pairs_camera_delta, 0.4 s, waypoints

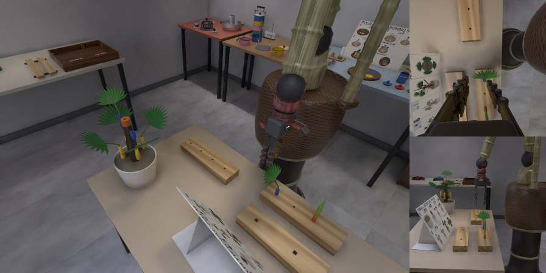R 241 73 836, -1 77 64, 75 -42 52, 44. Camera 827, 0 -77 -64

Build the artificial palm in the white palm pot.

position x=+55 y=+46 z=+19 rotation rx=-0.5 ry=+0.3 rz=-0.4
